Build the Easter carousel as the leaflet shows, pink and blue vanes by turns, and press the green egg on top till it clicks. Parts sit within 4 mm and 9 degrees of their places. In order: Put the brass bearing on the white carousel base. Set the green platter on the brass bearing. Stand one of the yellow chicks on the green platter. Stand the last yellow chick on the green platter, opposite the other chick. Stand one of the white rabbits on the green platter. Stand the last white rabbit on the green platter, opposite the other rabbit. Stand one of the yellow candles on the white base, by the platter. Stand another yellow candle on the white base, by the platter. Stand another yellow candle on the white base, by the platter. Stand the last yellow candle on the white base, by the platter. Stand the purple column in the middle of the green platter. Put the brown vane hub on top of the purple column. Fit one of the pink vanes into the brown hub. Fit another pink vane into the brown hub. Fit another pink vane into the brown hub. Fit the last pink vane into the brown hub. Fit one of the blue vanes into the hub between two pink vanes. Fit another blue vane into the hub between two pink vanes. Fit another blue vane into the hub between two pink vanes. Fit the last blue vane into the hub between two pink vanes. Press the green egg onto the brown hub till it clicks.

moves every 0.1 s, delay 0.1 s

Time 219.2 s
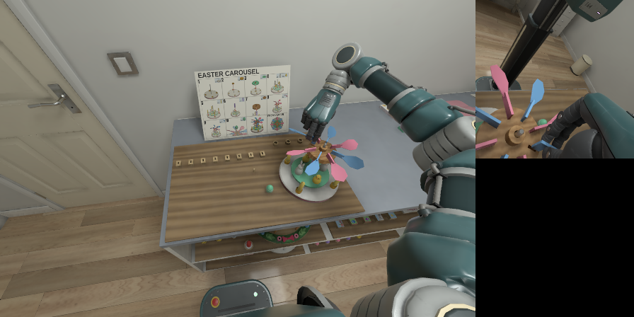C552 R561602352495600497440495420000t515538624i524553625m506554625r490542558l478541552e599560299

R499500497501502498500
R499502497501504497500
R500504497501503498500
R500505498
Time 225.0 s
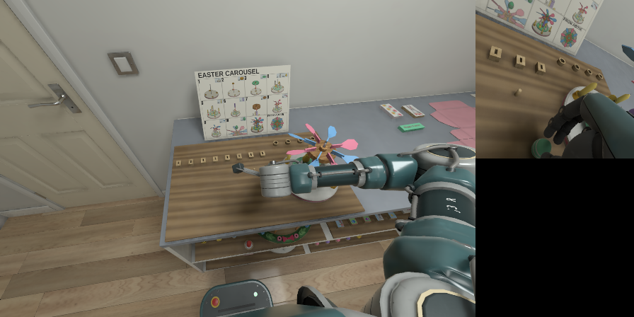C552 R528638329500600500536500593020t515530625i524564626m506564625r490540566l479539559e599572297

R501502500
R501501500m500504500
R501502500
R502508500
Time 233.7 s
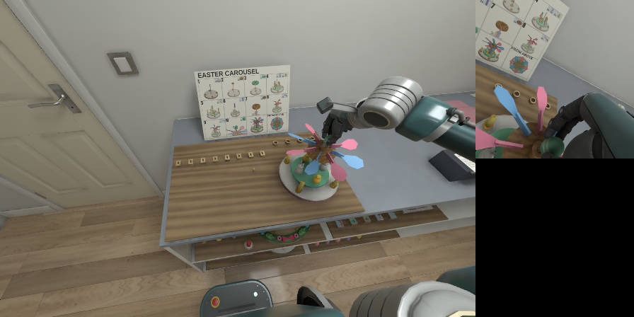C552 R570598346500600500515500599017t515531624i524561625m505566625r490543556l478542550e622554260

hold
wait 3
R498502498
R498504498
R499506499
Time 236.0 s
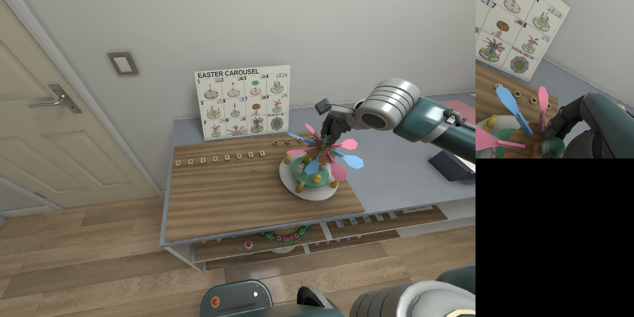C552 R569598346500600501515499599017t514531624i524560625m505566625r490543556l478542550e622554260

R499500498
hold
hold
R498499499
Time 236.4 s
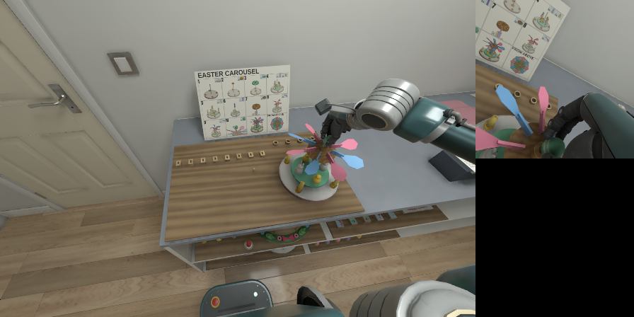C552 R569598346500600501515499599017t514531624i524559625m505566625r490543556l478542550e622554260

R497498500
hold
R499498500
hold
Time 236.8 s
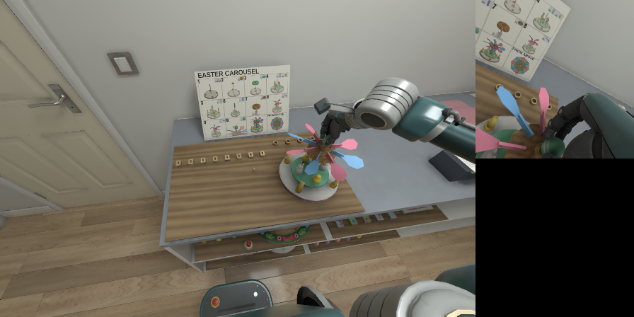C552 R569598346500600500515500599017t514531624i524559625m505566625r490543556l478542550e622554261

hold
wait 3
R498501498
R498504498
R499506499
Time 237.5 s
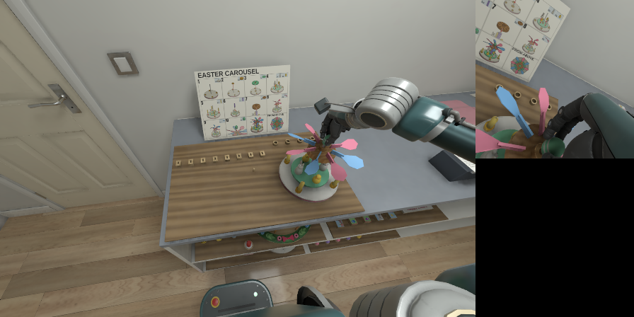C552 R568598346500600500515499599017t514531624i524559625m505566625r490543556l478542550e622554261

R499506499t502511497i499498499
R499505498
R499503498
hold
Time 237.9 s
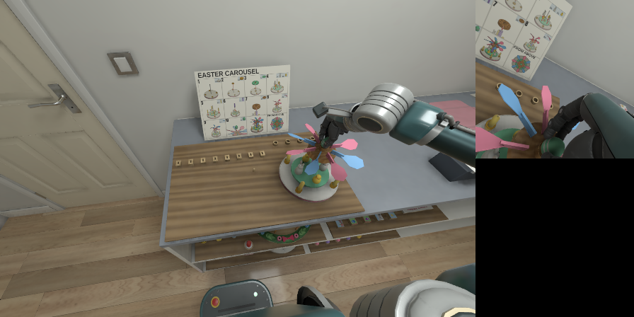C552 R568601346500600501515499599017t515531624i524560625m505566625r490543556l478542550e622555260

hold
R499503499
R499506499t501516495i499494498m500490496
R499509498t501517495i498493498m500489496
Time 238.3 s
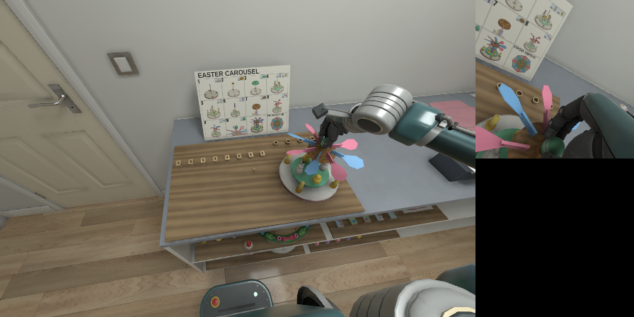C552 R569601346500600501515499599016t515531624i524560625m505566625r490543556l478542550e622555261

R500512498499500500500
R500513498t500517494i499494498
R500513498
R500514498t502518494i499493498m501491498
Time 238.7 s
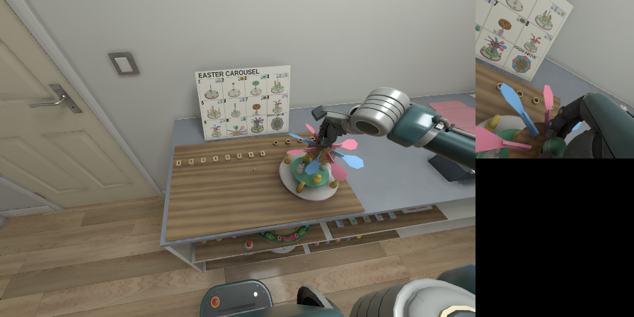C552 R569602347500600502515498599015t515532623i524558624m505566624r490543556l478542550e622555261

hold
R500510498
R501501499t499514495i498494498m500488496
R502493498t497511496i499497499m500489496
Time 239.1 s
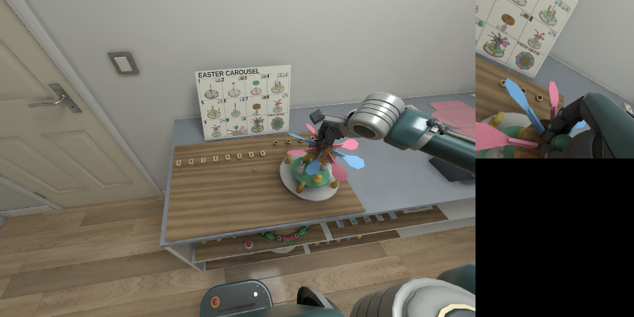C552 R568605346500600500515500599006t519539622i523554623m506565625r490543556l478542550e622555260

R501494498
Rt497512496m499489496
hold
hold
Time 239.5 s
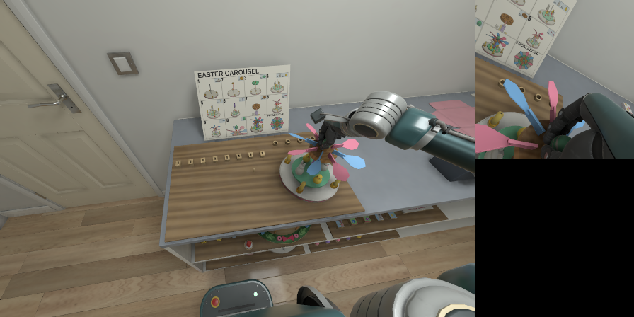C552 R568605346500600500515500599005t518539623i523553623m506565625r490543556l478542550e622555260

Rt497513495i500497499m500487495
R500495499
hold
Ri500499500
hold
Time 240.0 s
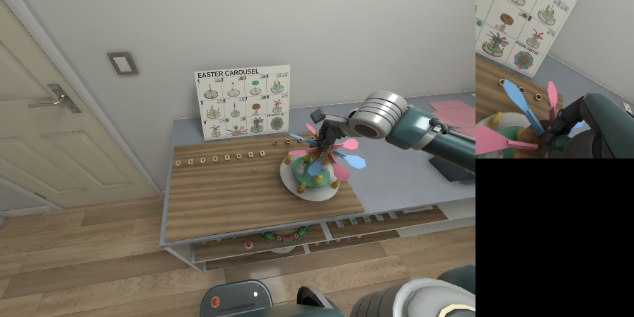C552 R568605346500600500515500599005t518538623i523551623m507564626r490543556l478542550e622555260

hold
R499499499t496514495m499486494
Ri499497499
R499499498
hold
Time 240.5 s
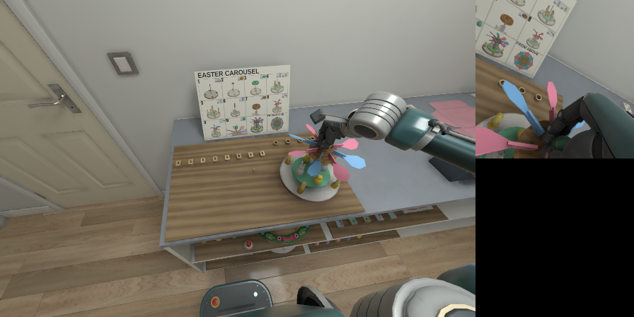C552 R568605346500600500515500599004t517538623i523550623m506564626r490543556l478542550e622555260

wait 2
Rt498507498i500499500m500494498
Rt500499500i500501500m500500501
Rm500501500
Rt500499500i500502500m500501499
Rt499499500i500503500m500502499
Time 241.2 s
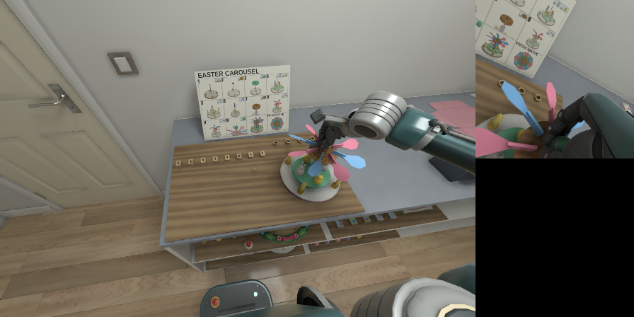C552 R568605346500600500515500599008t518536624i523552623m506566626r490543556l478542550e622555260

Rt499497499i500504500m500503499
Rt498489500i501516501m500508499r500500503l500499501
Rt497484500i502521502m500508500r500499504l501498505
Rt498489501i501519502m500504500r500498507l500498504
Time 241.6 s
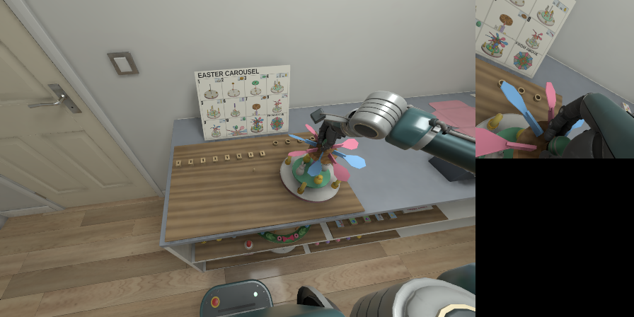C552 R569604346500600500515500599028t516528623i524567624m506574625r490543558l478541552e622555260

Rt498492501i500506501m500499500r500499504l501499506
Rt499493501r500500503
Rt499492501r500500502l501499504
R499490497t499491501r500500502l500500502
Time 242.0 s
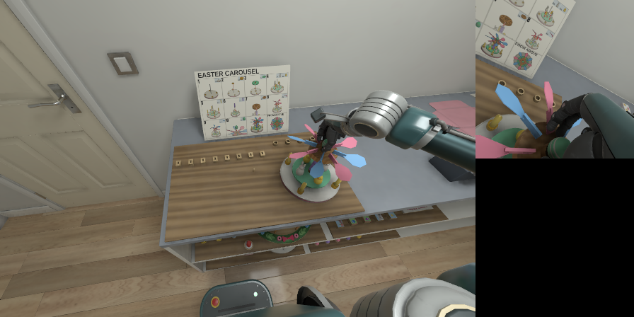C552 R569604346500600500515500599033t515525623i524573625m506573625r490542563l479540558e622555260

R499473498l500500501
R505461495500494501500r500499501
R514458490500484503500t501502500
R526462483500475505500t501504500i500499500r500499501
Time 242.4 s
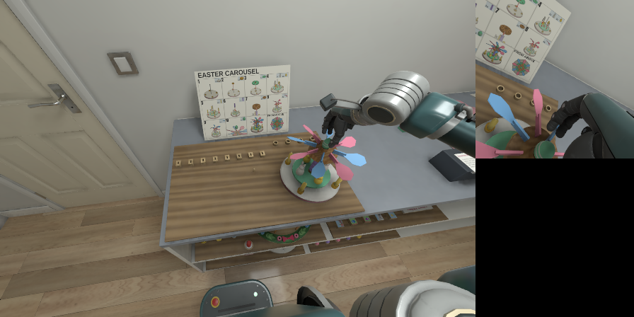C552 R570593345500600500509500600041t514517624i524573625m506573625r490541565l479539559e622554259

R533467479499469506500
R533472480499468506500
R528477483500472505500
R518485489500481503500
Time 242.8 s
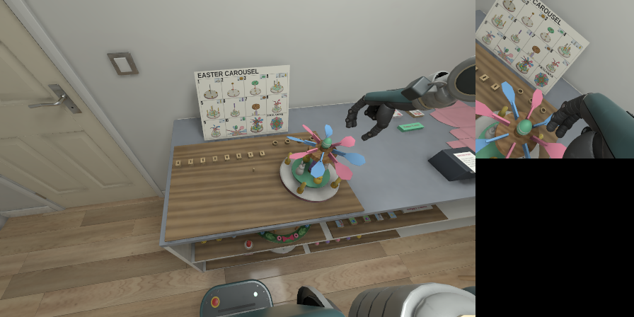C552 R583580338492600497468500595037t515521624i524572625m506573625r490540566l479539559e624553244

R507493494500491501500
hold
hold
R498501501500498500500
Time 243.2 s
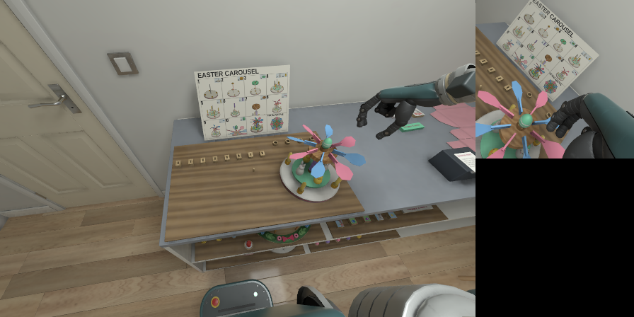C552 R586578335491600496456500590037t515521624i524572625m506573625r490540566l479539559e624553241

R493508511500489499500t500506500i500495500m500494500
R486518524501478497500t500508500i500493500m500492500
R478531537503466496500t500506499i500498500m500497499
R474539543505460496500t500501500i500499500m500498500
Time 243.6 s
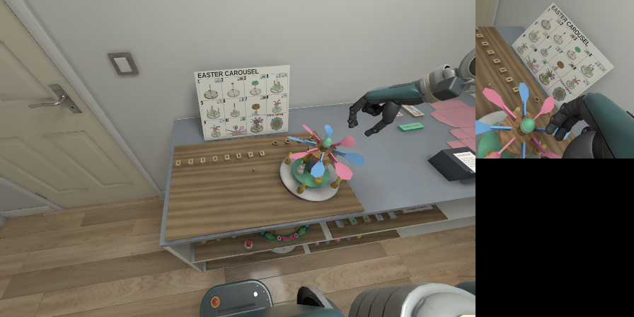C552 R582585345496600496432500574024t515527624i524567625m506566625r490540566l479539559e623553254

R478539535504467497500t500503500i500496500m500496500
R486533521503478498500
R494518507503490499500t500501500i499500500m500499500
R498505500502497499500t501508498i499497499m500496499r500500499l500500499
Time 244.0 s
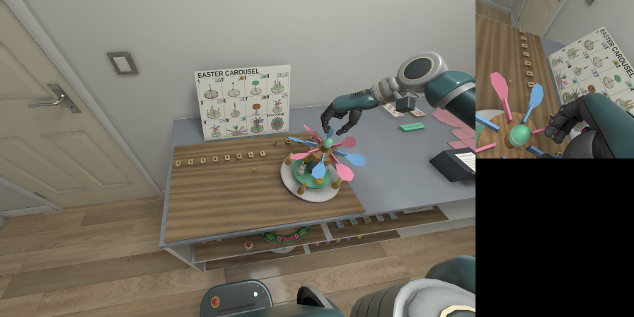C552 R576598355499600499411500546019t515530624i524564625m506563625r490540566l479539559e619556268

R499499498t500501500i500499500m500499500r500500501l500500501
Rt500503499i500498499m500498499r499500500l501500500
Rt500509497i500495499m500495498r500500498l500500498
Rt499500500i500501500m500499500r500500499l500499500
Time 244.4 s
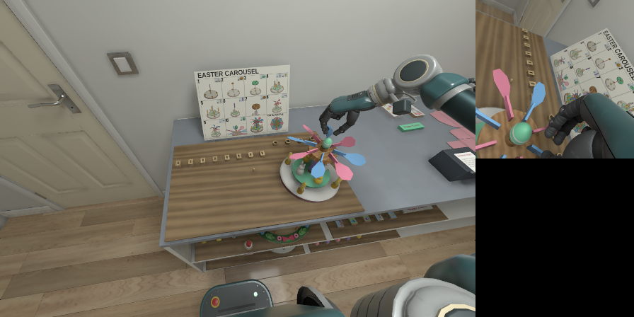C552 R575598355500600500411500546010t515535623i523561624m506560624r490540565l479539559e619556269

R499504499500499500500t500504499i500498500m500498500r500500499l500500499
R498512499t500493502i500502501m500504501r500500502l500500501
R498518500500499500500t500495502m500503501
R498518500r500500501e500500502
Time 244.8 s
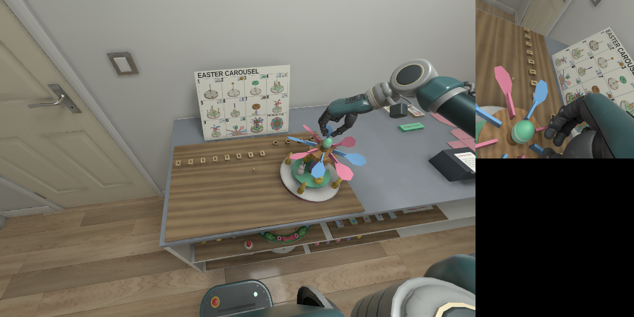C552 R575603355500600499410500544013t515533624i523561625m506561625r490540566l478539559e619556269

R499514499
hold
hold
hold
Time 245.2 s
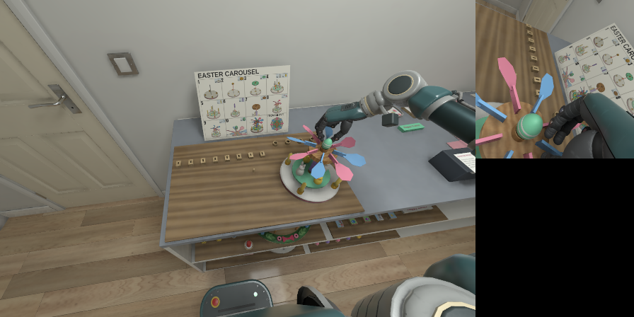C552 R575607355500600499410500544016t515531625i523562625m506562625r490540566l478539559e619557269

hold
Rt500506500i500496500m500495500
hold
Rt500506500i500496500m500495500
Rt500505500i500496500m500495500
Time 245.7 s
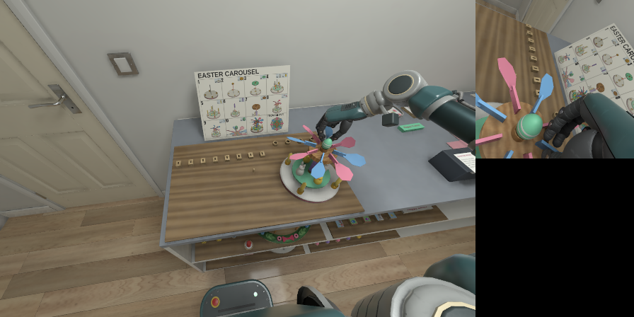C552 R575607355500600499410500544006t515537625i523558625m506557625r490540566l478539559e619557269

Rt500505500i500496500m500495500
Rt500502500i500495500m500495500
Rt500500499i500495500m500500499
Rt500507498i500499499m500498498
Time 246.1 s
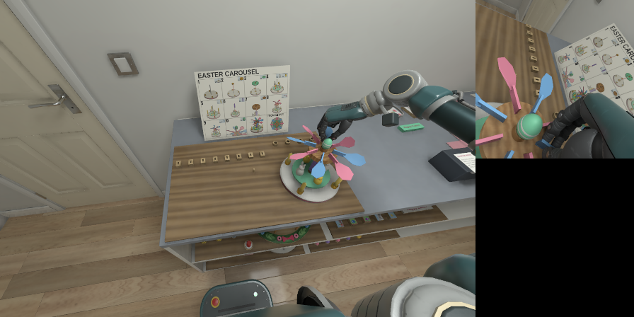C552 R575607356500600500410500544002t515537625i524554626m506554626r490540566l478539559e619557269

Rt501512496i499499498m500497498r500501498l501500498
Ri499499499m500496499r500500497
Rt501510497i499497499r500500497l501501497
Rt501508498m499495498r500500497
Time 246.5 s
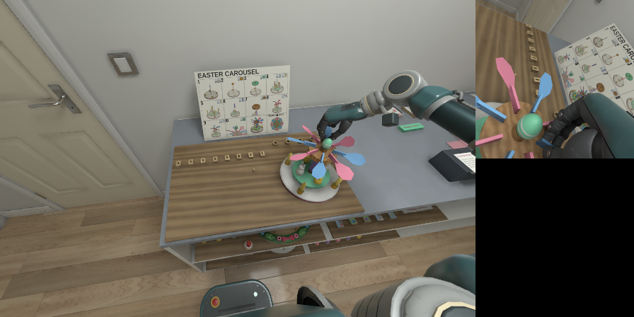C552 R575607355500600499410500544000t515540624i523555625m507555626r490540563l479539557e619557269

Rr500500497l500500498
Rr500500497l500500498
hold
Rt501509497r500501498l500501498
R499500498500503500500
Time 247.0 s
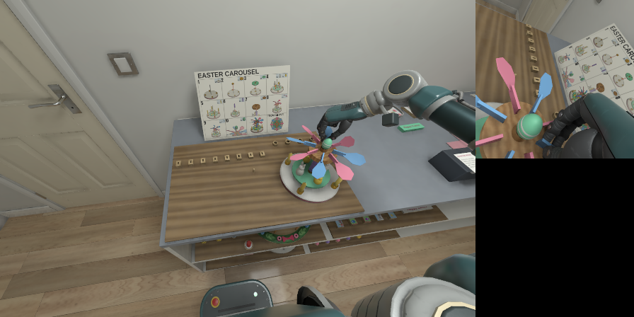C552 R575607355500600499410500544000t515540625i523555625m506555626r490540560l479540554e619557269

R501499497500506500500
R502499496500510500500r500501498l500501499
R502499497501510500500
R501499497500508500500
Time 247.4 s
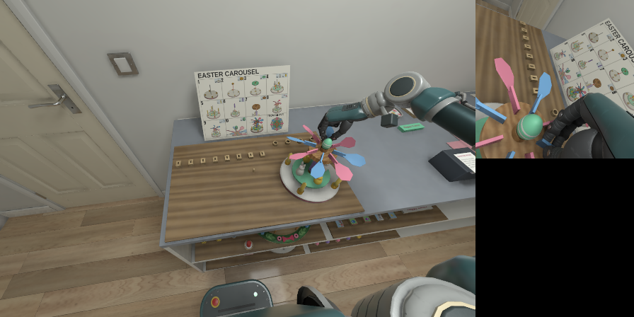C552 R576607355500600499415500553000t515540625i523555625m506555626r490542558l478541552e620556266

R500499498500505500500
hold
hold
Rt501506498m500496498
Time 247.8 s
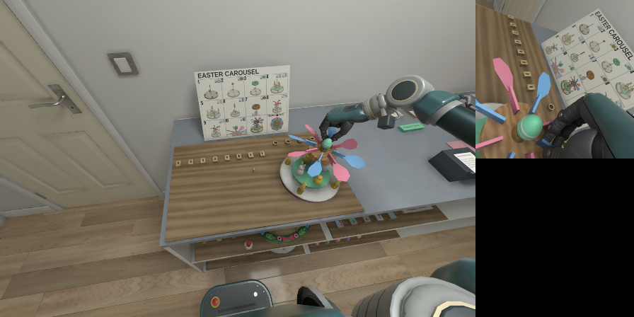C552 R576607355499600500419500558000t515540625i523555625m506555626r490542557l478542552e620556265

Rt500502500i500499500m500499500
Rt500499500i500501500m500501500
Rt500499500i500502500m500502500
Rt500499500i500502500m500502500
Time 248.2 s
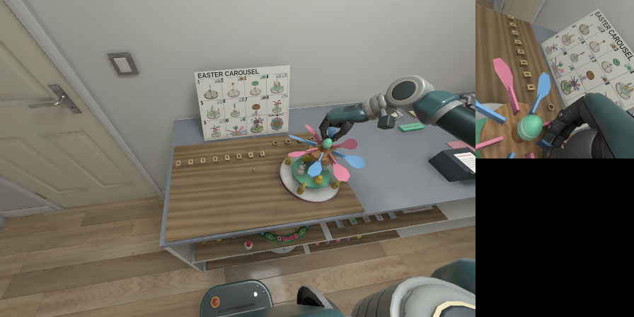C552 R576607355499600500419500558003t515538625i523556625m506556626r490542557l478542552e620556265

Rt500498500i500503500m500503500
Rt500494500i500506500m500505500r500500501l500499501
Rt500493499m500505499r500498503l500498504
Rt501495499r500499506l500500503
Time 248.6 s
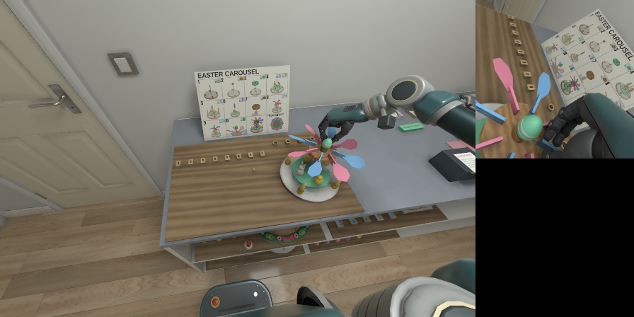C552 R576607355499600500419500558011t514534625i523560625m506560626r490542558l478541553e620556265

Rr500499505l500500503
R499497499r500500504l500500502
R499483498
R500468497500501500500r500500502l500500502
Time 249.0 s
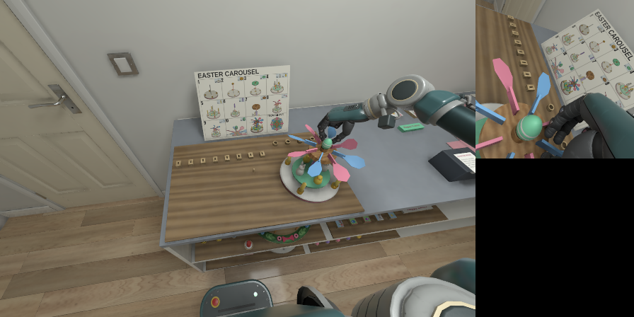C552 R576604355499600500419500558017t515531624i523563625m506562625r490540564l478540557e620556265

R506459488499508501500l501499503
R512457478497516502500l501499502
R518460468496523503500
R520466465496527503500e509499458
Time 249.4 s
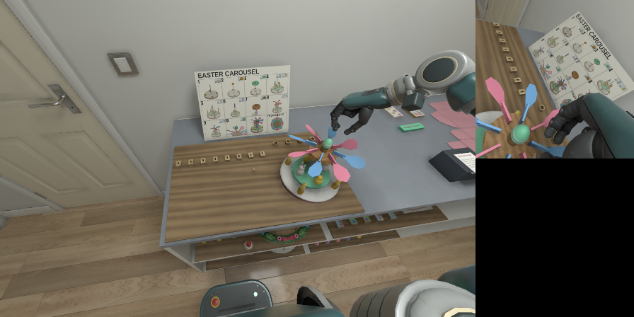C552 R580590349497600498428500570017t515531624i523563625m506562625r490540566l479539559e622554259

R518472467497525504500e506501461
R514477473498520504500e504503469
R508486485498512502500
R502495494
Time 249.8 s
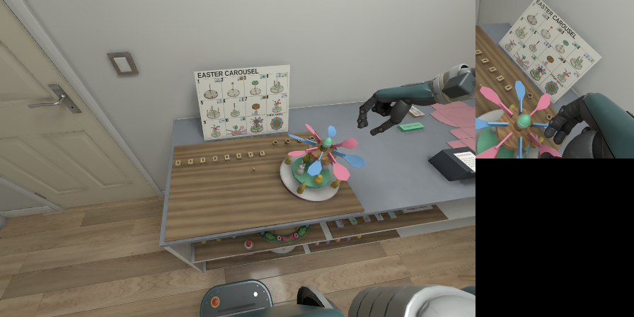C552 R587578337491599496456500590017t515531624i523563625m506562625r490540566l479539559e624554243

hold
hold
hold
hold
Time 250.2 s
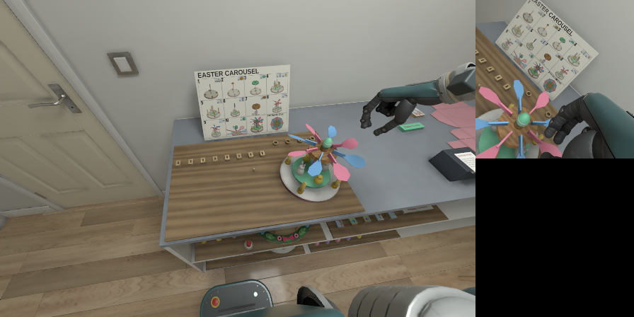C552 R587578336491599495456500590017t515531624i523563625m506562625r490540566l479539559e624554242

hold
hold
hold
hold
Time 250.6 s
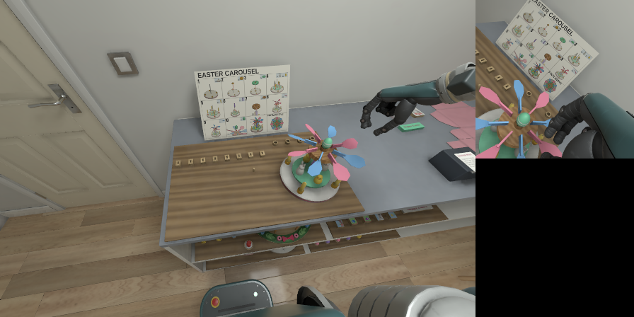C552 R587578336491599495456500590017t515531624i523563625m506562625r490540566l479539559e624554242

hold
hold
hold
hold
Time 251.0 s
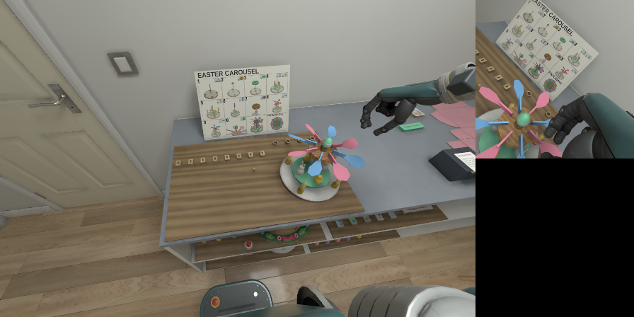C552 R587578336491599495456500590017t515531624i523563625m506562625r490540566l479539559e624554242

done
